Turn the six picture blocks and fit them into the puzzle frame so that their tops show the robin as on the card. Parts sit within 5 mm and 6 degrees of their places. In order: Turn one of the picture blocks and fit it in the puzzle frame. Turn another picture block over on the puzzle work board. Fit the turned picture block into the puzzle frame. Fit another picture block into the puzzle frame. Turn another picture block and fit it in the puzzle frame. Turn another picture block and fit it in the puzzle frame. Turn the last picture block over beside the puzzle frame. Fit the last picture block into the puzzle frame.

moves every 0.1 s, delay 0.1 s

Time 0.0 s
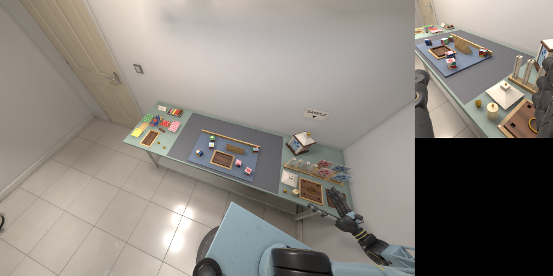C554 R670727304454517587589506545152t500408676i530590678m500590678r470590678e685602223 E531554

hold
B501500503
B503500511
B506500523
R499500502 B510500535
B513501546
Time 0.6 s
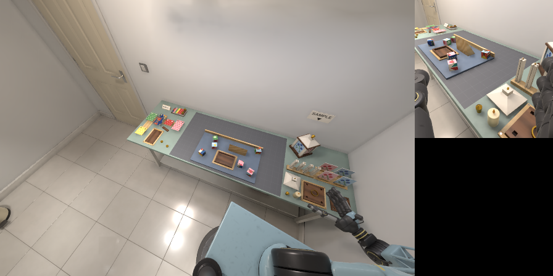C554 R670727304454517587589506545152t500408676i530590678m500590678r470590678e685602222 E531554

B515501555
R499500501 B517501562
B518501567
B520501571
R499500501 B521501574
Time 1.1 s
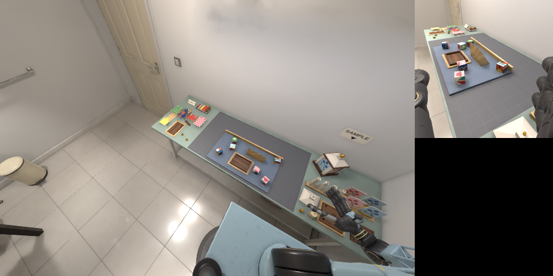C554 R669727304454517587589506545152t500408676i530590678m500590678r470590678e684602219 E531554

B521502575
B520502573
B519501568
B517501562
B515501557
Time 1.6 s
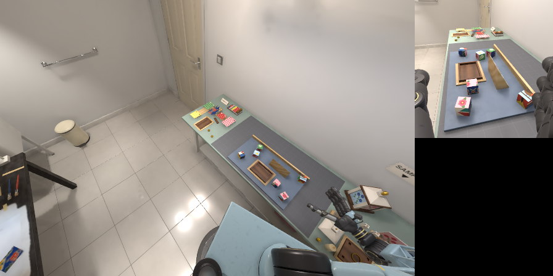C554 R669727304454517587589506545152t500408676i530590678m500590678r470590678e684602220 E531554

B513501548
R500500499 B511501537
B508501526
R501499498 B504500515
R501499498
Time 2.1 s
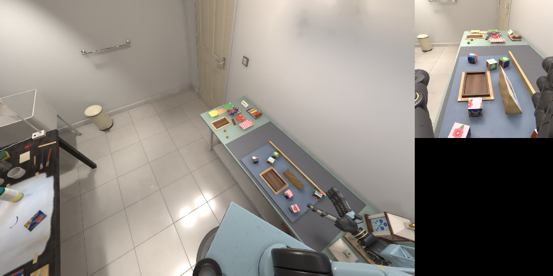C554 R669727304454517587589506545152t500408676i530590678m500590678r470590678e685602222 E531554

hold
hold
hold
hold
hold
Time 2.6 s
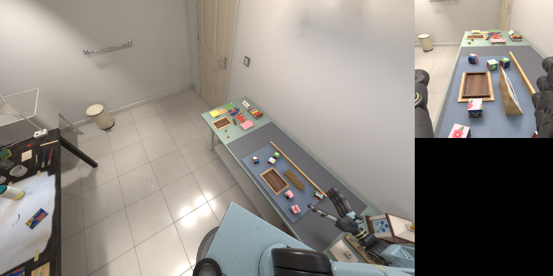C554 R670727304454517587589506545152t500408676i530590678m500590678r470590678e685601223 E531554

E499500
E485501
E458503
E423505
E391507
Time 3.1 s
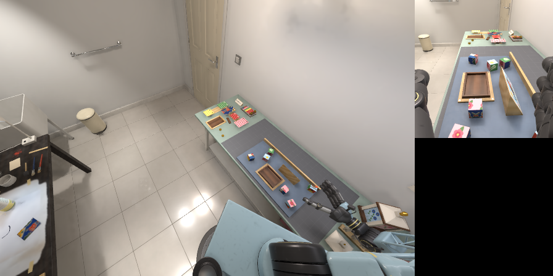C554 R662727319447517583584506553152t500408676i530590678m500590678r470590678e685601240 E525554

E370508
E365509
E375508
E399506
E435504
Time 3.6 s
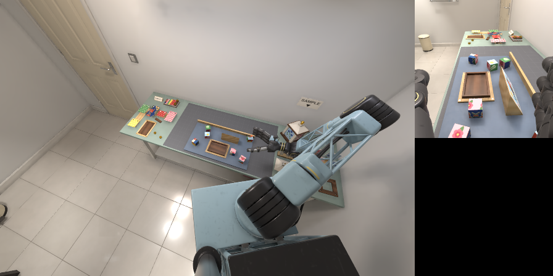C557 R575726399407517533534506594152t500408676i530590678m500590678r470590678e641601350 E488557

hold
hold
hold
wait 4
Ri500504498r500504498
Ri500515493r500515493
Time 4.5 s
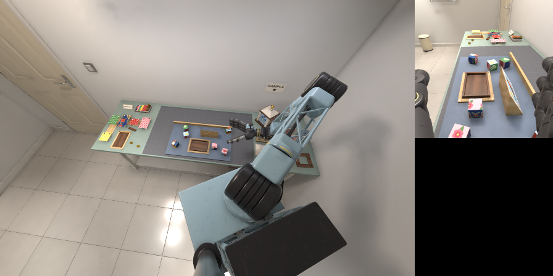C557 R546726408403517517518506598152t500408676i530590678m500590678r470590678e619600371 E478557

Ri500524487r500524487
Ri500528483r500528483
Ri500522485r500522485
hold
hold
